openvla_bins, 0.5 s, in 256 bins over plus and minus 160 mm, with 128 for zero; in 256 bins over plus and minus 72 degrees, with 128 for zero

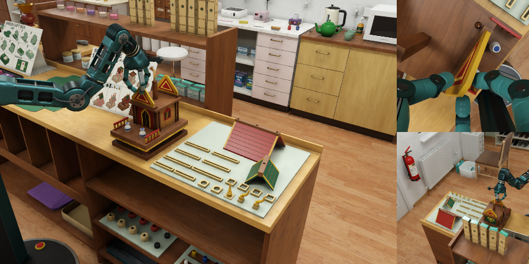R -232 -171 1347, 2 85 53, -56 45 -70, 24, tips 0 -21 153, 17 10 152, -17 10 152. Base. Camera 1627, 2 -87 -50

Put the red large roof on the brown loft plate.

167 104 115 127 144 140 42 128 128 128 128 128 128 128 128 128 128 128 128
